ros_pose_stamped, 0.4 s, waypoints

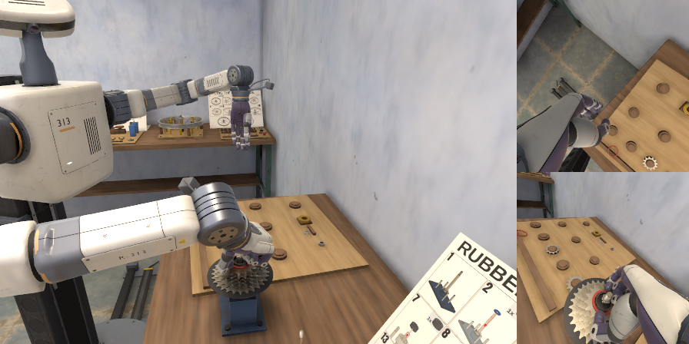R 590 -159 127, -27 16 -95, 57 82 -1, 22, tips 16 21 106, 17 73 108, 6 44 67, -10 41 60, -22 40 55. L 470 363 239, 12 -67 -74, 13 -73 68, 31, tips 24 -57 117, 21 -103 125, 4 -103 125, -12 -104 122, -28 -102 103. Base. Camera 734 -654 526, -19 91 -36, 98 21 0
right_pose: {position: {x: 0.5895, y: -0.1586, z: 0.1272}, orientation: {x: -0.293, y: -0.943, z: -0.040, w: 0.153}}
right_gripper: {position: 0.0225}
right_thumb: {thumb_x: 0.0162, thumb_y: 0.0208, thumb_z: 0.1065}
right_index: {index_x: 0.0167, index_y: 0.0729, index_z: 0.1082}
right_middle: {middle_x: 0.0059, middle_y: 0.0438, middle_z: 0.0675}
right_ring: {ring_x: -0.0096, ring_y: 0.0414, ring_z: 0.0604}
right_little: {little_x: -0.0215, little_y: 0.0404, little_z: 0.0547}
left_pose: {position: {x: 0.4697, y: 0.3629, z: 0.2393}, orientation: {x: 0.928, y: 0.080, z: 0.031, w: 0.362}}
left_gripper: {position: 0.0313}
left_thumb: {thumb_x: 0.0238, thumb_y: -0.0570, thumb_z: 0.1168}
left_index: {index_x: 0.0212, index_y: -0.1033, index_z: 0.1250}
left_middle: {middle_x: 0.0042, middle_y: -0.1033, middle_z: 0.1253}
left_ring: {ring_x: -0.0125, ring_y: -0.1037, ring_z: 0.1218}
left_little: {little_x: -0.0277, little_y: -0.1023, little_z: 0.1034}
base: {forward: 0.0000, left: 0.0000, turn_left: 0.000}

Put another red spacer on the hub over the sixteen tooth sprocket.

right_pose: {position: {x: 0.5895, y: -0.1587, z: 0.1273}, orientation: {x: -0.293, y: -0.943, z: -0.040, w: 0.153}}
right_gripper: {position: 0.0274}
right_thumb: {thumb_x: 0.0141, thumb_y: 0.0166, thumb_z: 0.1067}
right_index: {index_x: 0.0156, index_y: 0.0777, index_z: 0.1080}
right_middle: {middle_x: 0.0060, middle_y: 0.0438, middle_z: 0.0676}
right_ring: {ring_x: -0.0099, ring_y: 0.0410, ring_z: 0.0600}
right_little: {little_x: -0.0213, little_y: 0.0404, little_z: 0.0547}
left_pose: {position: {x: 0.4698, y: 0.3628, z: 0.2391}, orientation: {x: 0.928, y: 0.080, z: 0.031, w: 0.362}}
left_gripper: {position: 0.0308}
left_thumb: {thumb_x: 0.0238, thumb_y: -0.0570, thumb_z: 0.1167}
left_index: {index_x: 0.0211, index_y: -0.1032, index_z: 0.1254}
left_middle: {middle_x: 0.0041, middle_y: -0.1037, middle_z: 0.1256}
left_little: {little_x: -0.0281, little_y: -0.1024, little_z: 0.1036}
base: {forward: 0.0000, left: 0.0001, turn_left: 0.000}
